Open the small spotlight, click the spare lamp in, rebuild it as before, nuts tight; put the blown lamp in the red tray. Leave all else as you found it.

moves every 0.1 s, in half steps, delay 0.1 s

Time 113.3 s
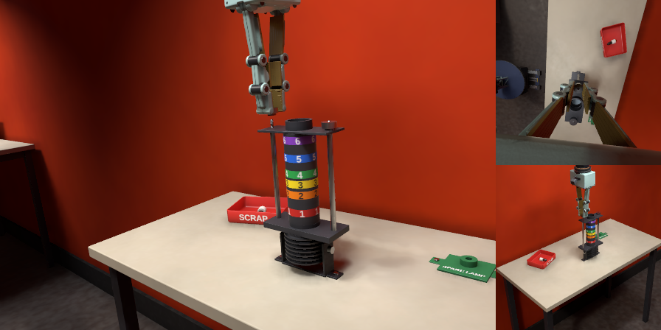C513 R506514443500600500568500573023e463374348

hold
hold
R500510500
R500518500
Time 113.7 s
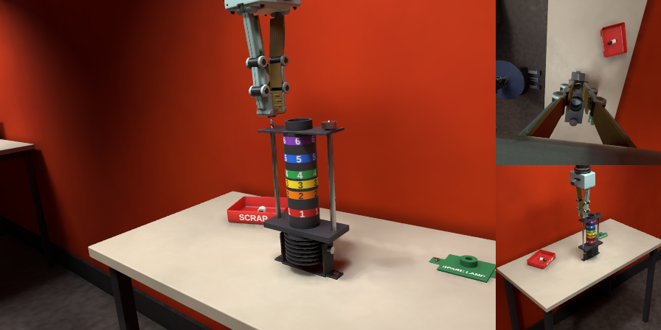C513 R506515442500600500568500573023e463374348

R499522501
R499522501
R499524501
hold
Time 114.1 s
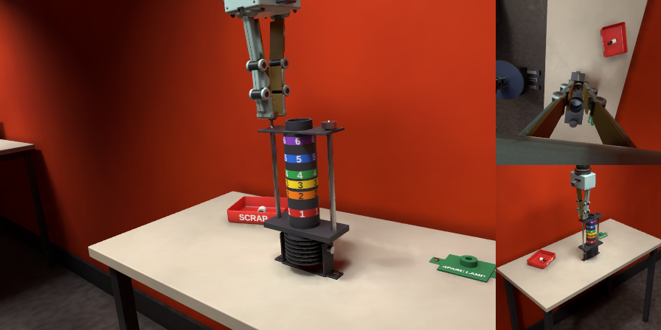C513 R506516442500600501568499573023e464375348

hold
hold
R500516500
R500510500
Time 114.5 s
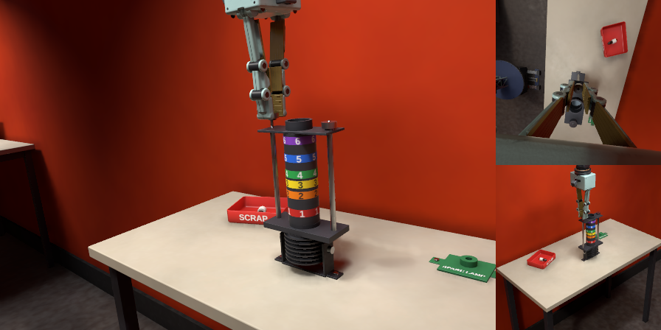C513 R506516442500600500568500573023e464375348

R500504500
R500500500
R500502500
R500506500
hold
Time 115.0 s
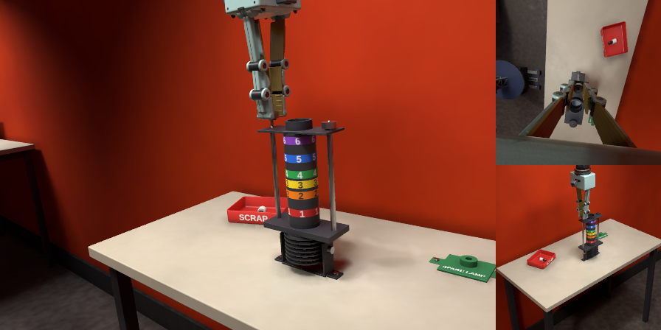C513 R506516442500600500568500573023e464375348

hold
R500502500
R500500500
R501500501
R501502501
hold
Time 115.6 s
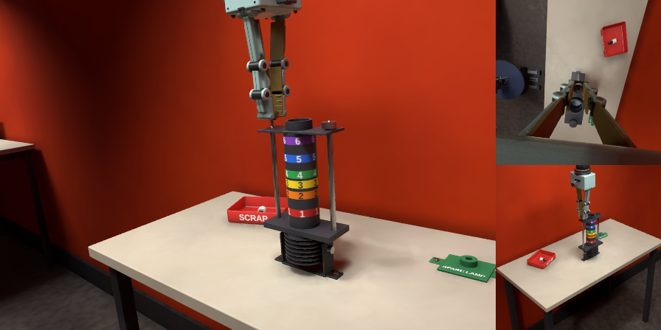C513 R506516443500600500568500573023e464375348

hold
R500502500
hold
R499502499
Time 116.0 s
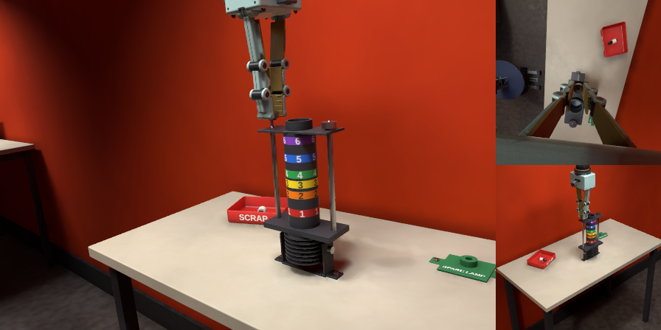C513 R506516443500600500568500573023e464375348

hold
hold
R500502497
hold
R503502497
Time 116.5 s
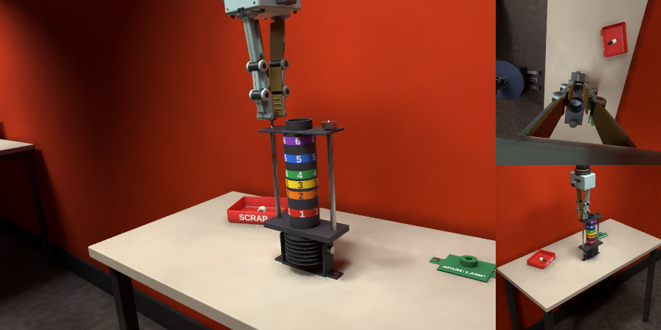C513 R506516442500600501568500573023e463374348

hold
R504502499
hold
R503502500
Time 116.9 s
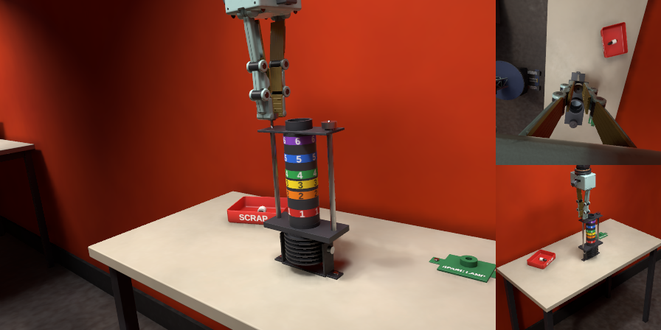C513 R506516442500600501568500573023e464375348

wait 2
R503502500
hold
R501504499
hold
R501506499
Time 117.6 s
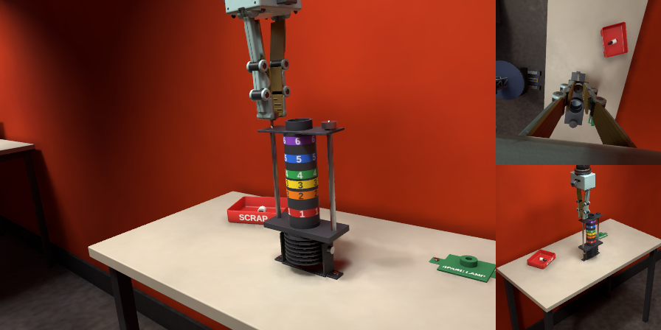C513 R506516442500600501568500573023e464375348

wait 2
R501502499
R501498499
R503500500
R503502503
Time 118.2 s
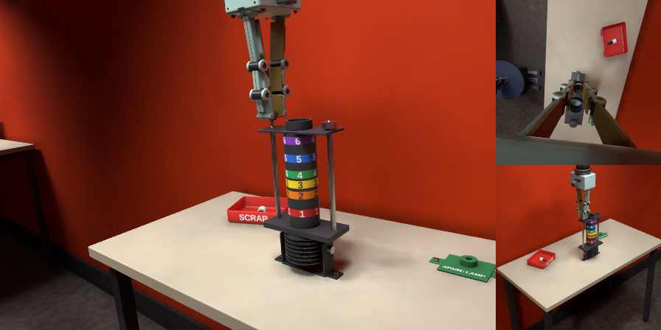C513 R507516442500600500568500573023e464375348

hold
hold
R496502501
hold
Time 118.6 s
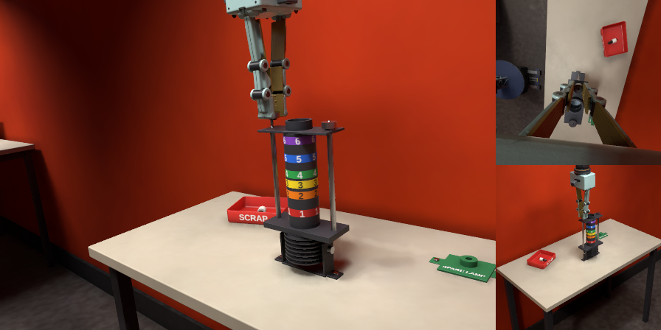C513 R507516443500600500568500573023e464375348

R496502499
hold
R500500497
R501500496
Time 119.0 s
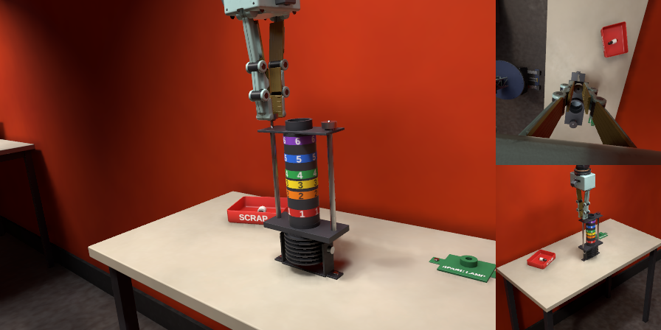C513 R506516442500600500568500573023e463375348

hold
R504498496
hold
R506500497
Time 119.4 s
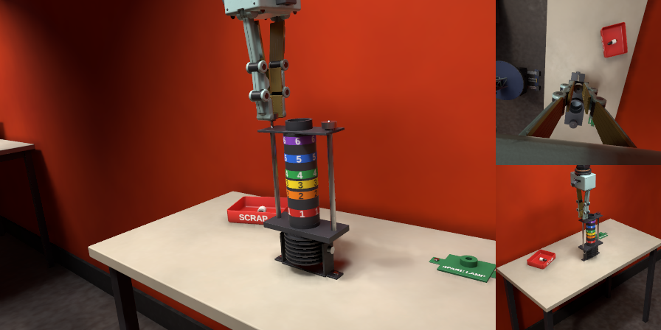C513 R506516442500600501568500573023e464374348

R504500499
R506500500
R504500501
hold
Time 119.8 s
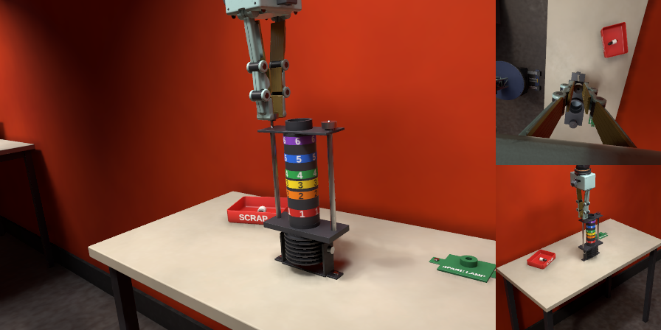C513 R506516443499600500568500573023e464375348

R503500500
R501500499
R501502499
hold
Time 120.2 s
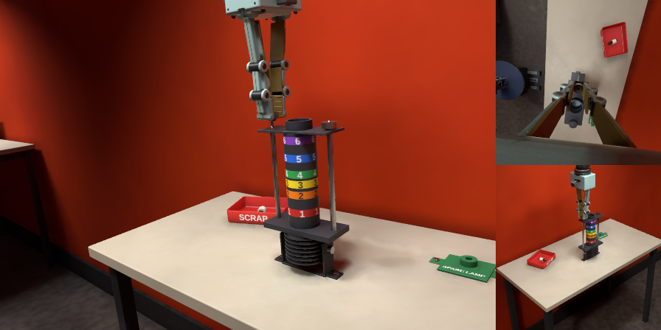C513 R506516443500600501568500573023e464375348

R501504499
hold
hold
hold
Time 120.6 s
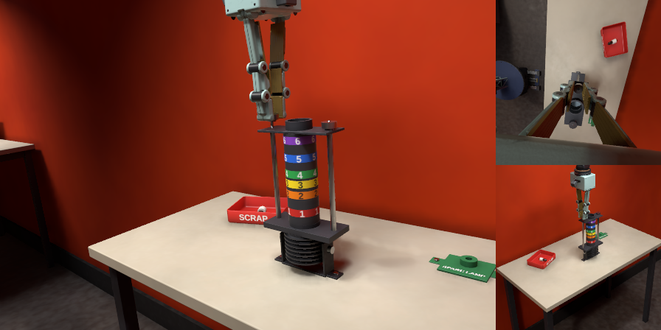C513 R506517443500600501568500573023e464375348

R501506499
R501510499
R501514499
R501512499
hold
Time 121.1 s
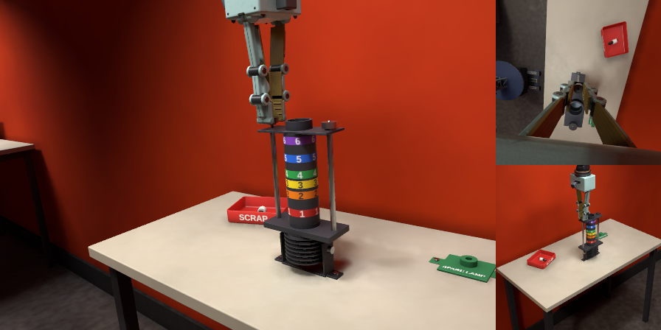C513 R506519443500600501568500573023e464376349

hold
hold
R501502499500498500510
R501502499500498500504
R508502489
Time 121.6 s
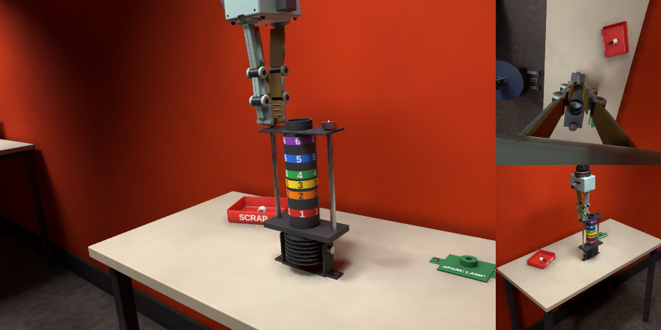C513 R506519443500600501568500574023e464376349

R516502471
R524500473
R524500492
R502498521497500500500
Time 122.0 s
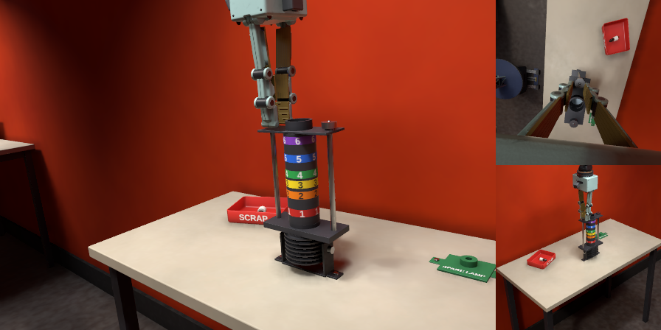C513 R510519439500600501568499574027e466375347

R464500552
R444502552
R458500526
R495500482
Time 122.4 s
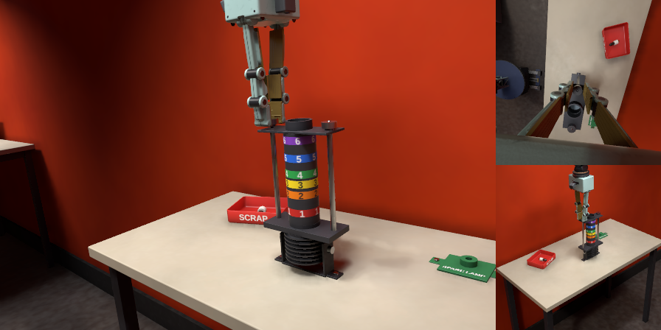C513 R503519446500600499567501574027e462378352

R534498450
R551498450
R543498475
R506498520
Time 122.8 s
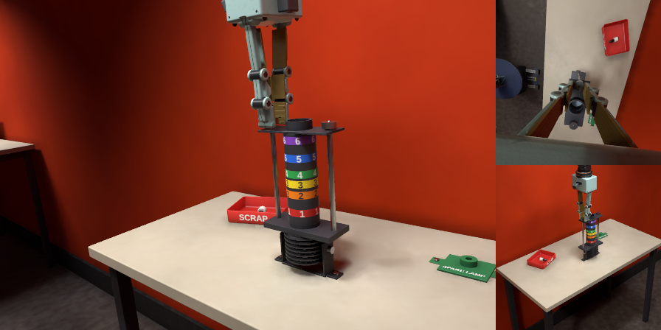C513 R510519439500600501567499574027e466375347

R464502552
R446502551
R457502525
R495500482
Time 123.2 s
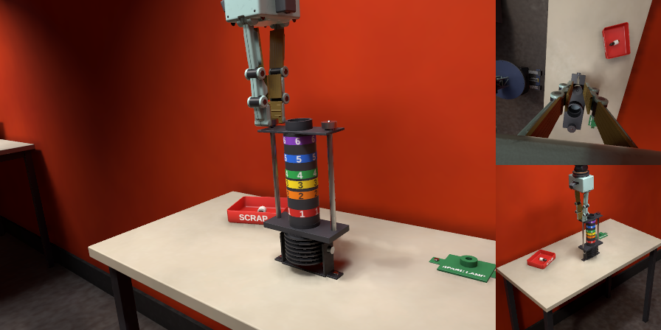C513 R503519446500600499567501574027e462378352

R536500451
R553498451
R542498477
R505500518
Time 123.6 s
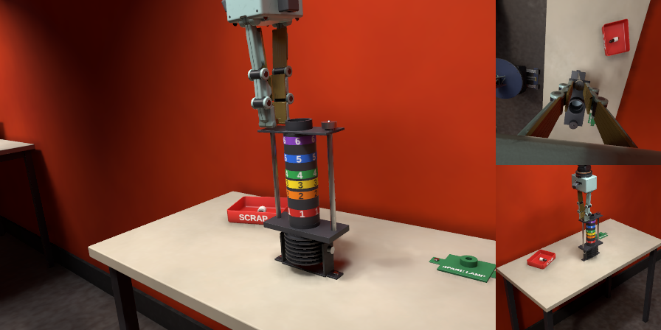C513 R510519439500600501568499574027e466375347

R466502550
R447502552
R457502525
R494500483
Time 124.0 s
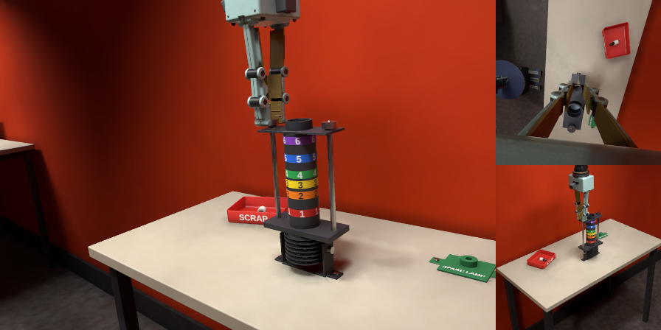C513 R503519446499600498567502574027e462378352

R534498450
R553500448
R543498475
R506500520
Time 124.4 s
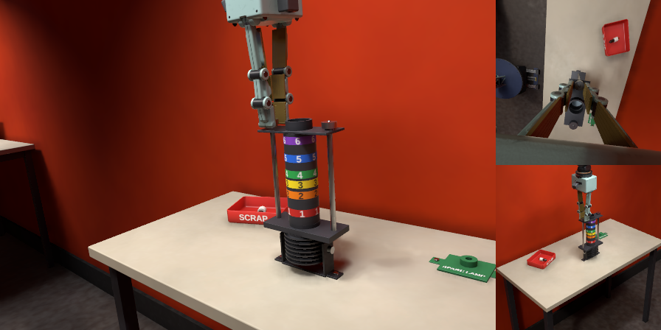C513 R510519439500600501568499574027e466374347

R466500553
R446502551
R457502525
R495500482
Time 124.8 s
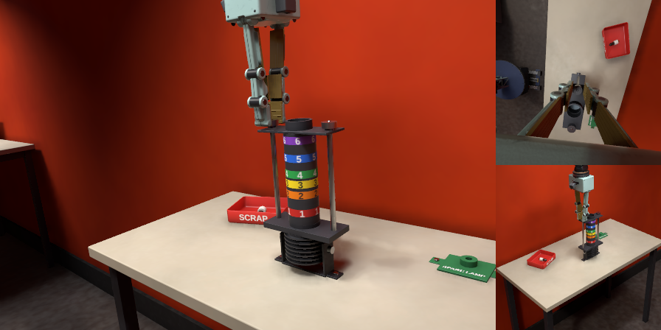C513 R503519446500600499567501574027e462378352

R536498451
R551498450
R542498477
R506500520
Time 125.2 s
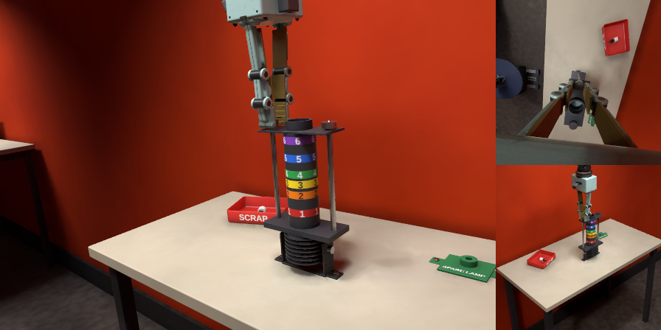C513 R510519439500600501568499574027e466375347

R466502550
R446502551
R457502525
R495500482
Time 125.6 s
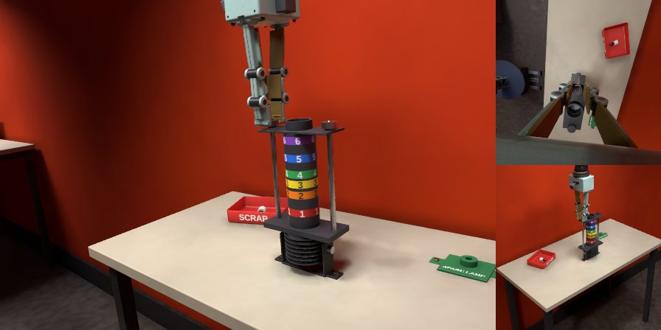C513 R503519446500600499567501574027e462378352

R537500450
R553498448
R542498477
R506498520
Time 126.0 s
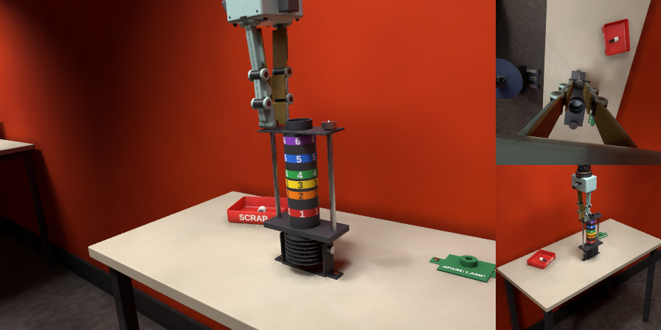C513 R510520439500600501568500574027e466375347

R466502550
R446502551
R457502525
R494500483
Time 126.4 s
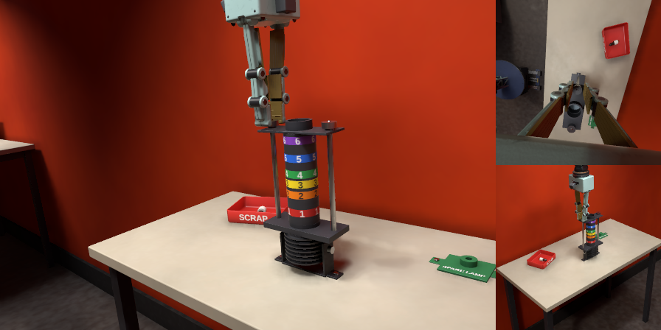C513 R503520446500600500567500574027e462378351

R534500450
R553500448
R546500472
R509502517
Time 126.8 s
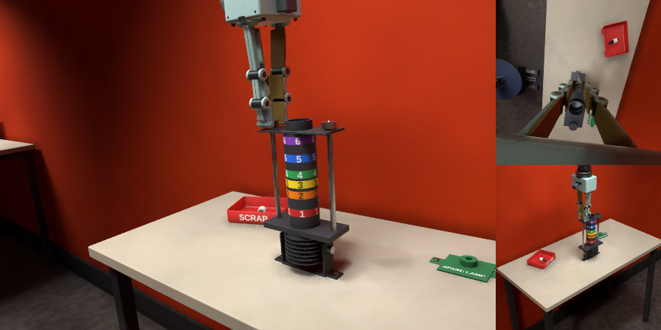C513 R509519439500600501567499574027e466375347

R464502552
R444500552
R451500531
R487500496
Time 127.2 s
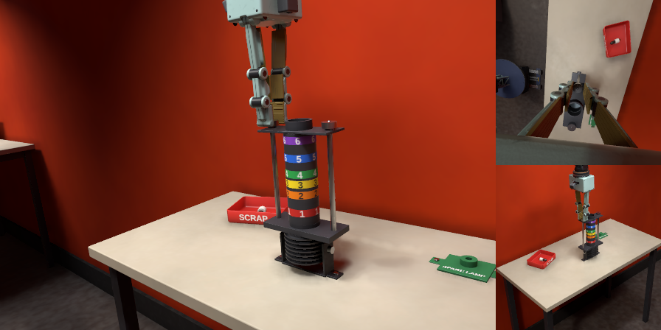C513 R503520446500600498567502574027e462378352

R521498478
R531500477501502501472
R522500483
hold
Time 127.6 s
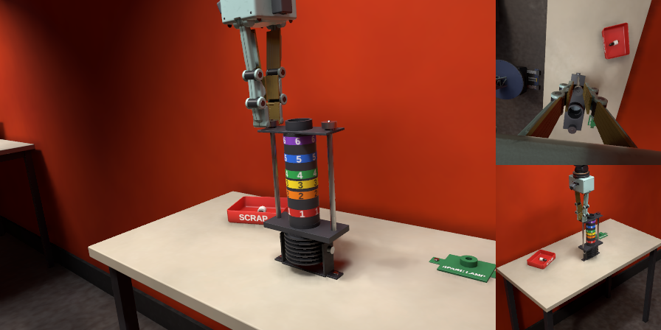C513 R506520442500600500568500574026e464376349

hold
R499500501500506500500
R499500501500534500500
R500500500500566500500
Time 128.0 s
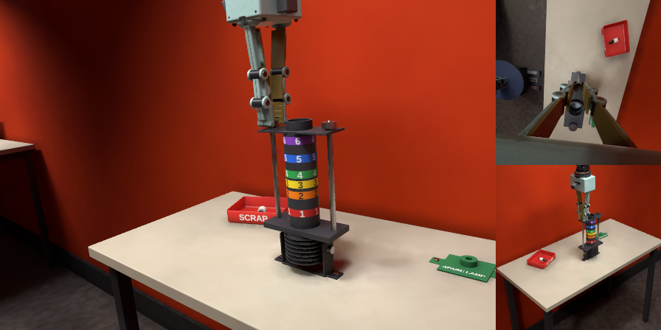C513 R506520442500600500571500571024e464376349

R501500501500582500500
R501500501500586500500
R501500501500588500500
R501500501500590500500
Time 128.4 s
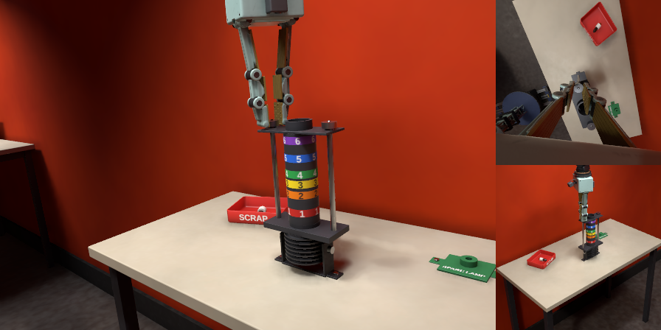C513 R506520442500600500598500522024e464376349

R501500501500590500500
R501500501500582500500
R503500500500550500500
hold
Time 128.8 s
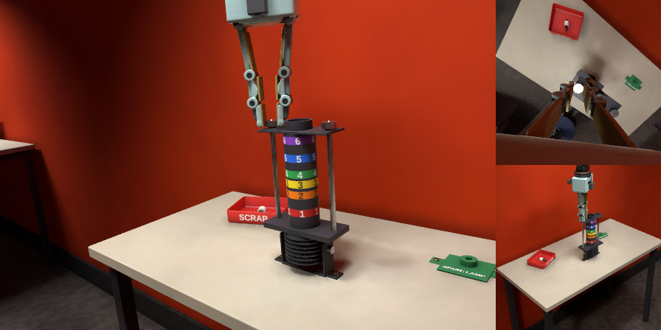C513 R506520443500600500593500464024e464376349

R503498500500502500500
hold
hold
R503498500499500499513
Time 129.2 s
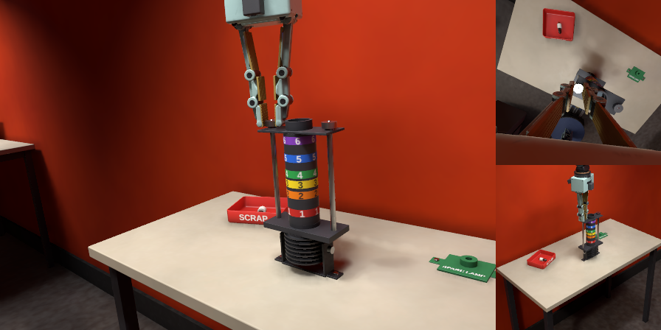C513 R506520443499600500592501461023e464376349

hold
hold
hold
hold
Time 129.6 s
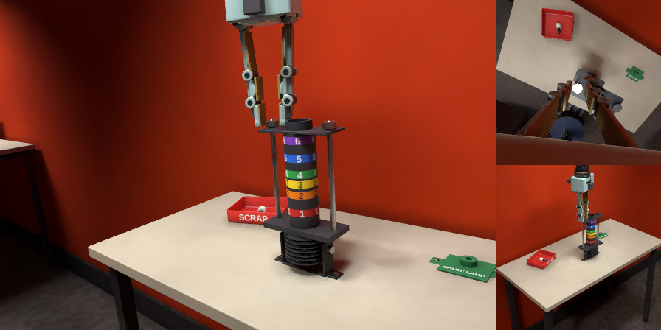C513 R507519443500600500592500461036e464377350

hold
R500496500
R500484500500498500500
R501464499500494500500
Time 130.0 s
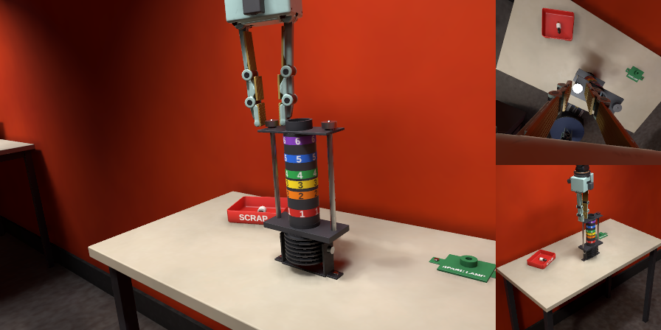C513 R506518443500600499592500461036e464376349

R505432491500478500500
R514410483500462500500
R529402467500446500500
R544412454500436500500
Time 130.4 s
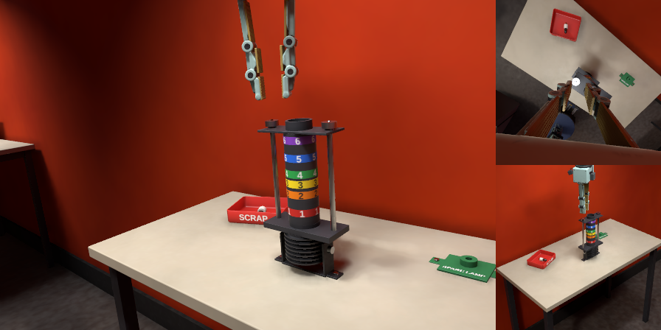C513 R509502439501600500599499485036e463368342

R556436445499436501500
R556458442499442501500
R546482452499454501500
R536498465497466500500
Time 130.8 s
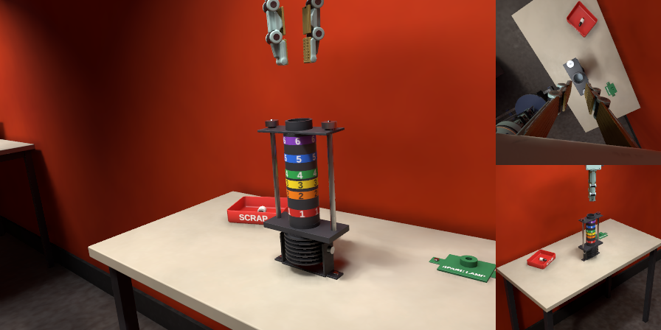C513 R520492428500600501596500526036e467362332

R533520474497466500500
R534546477499460499500
R534576477499450499500
R529598481499444499500
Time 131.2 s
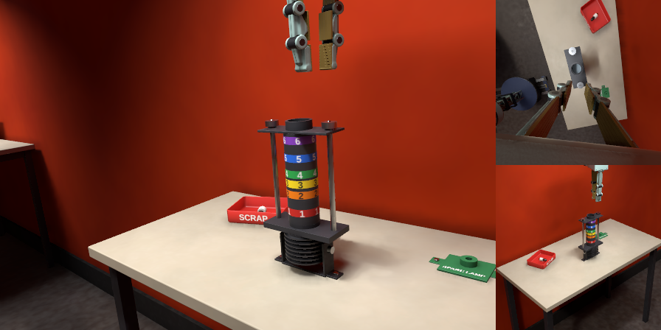C513 R527500423499600500585500553036e472364332

R518600490499452499500
R506582494501466499500
R499554499501484499500
R500534500500494497464
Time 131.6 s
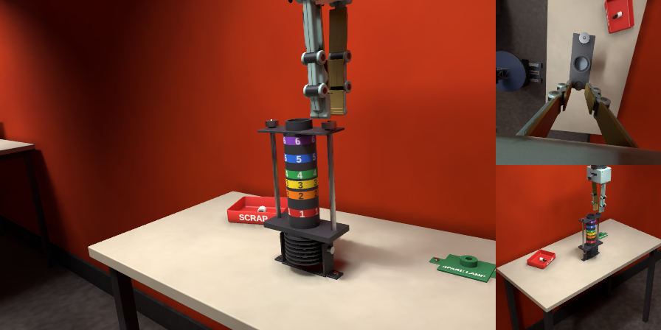C513 R529518421499600500568501573036e476371337

R499516501
hold
hold
hold
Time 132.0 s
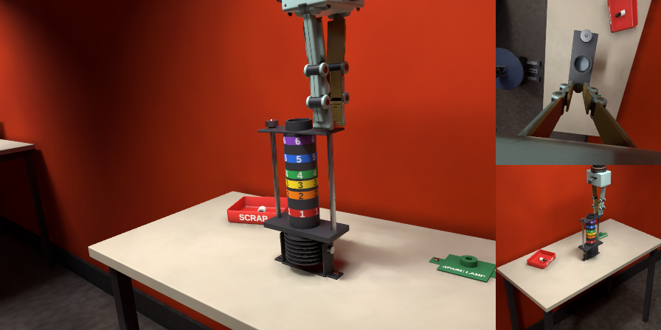C513 R529520422500600500567500574025e476371338

hold
hold
hold
R500498500500536500500
R500498500500570500500
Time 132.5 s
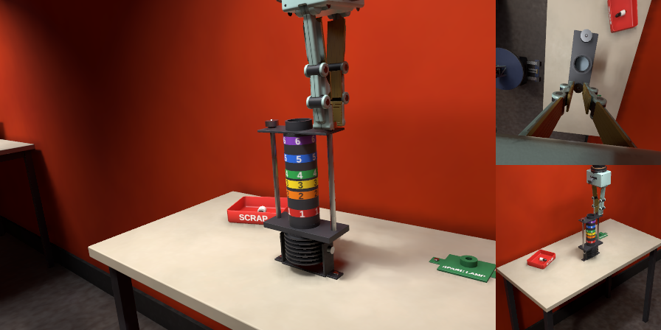C513 R529520422500600500573500568024e476371338

R500498500500588500500
R500498500500588500500
R500498500500588500500
R500500500500588500500
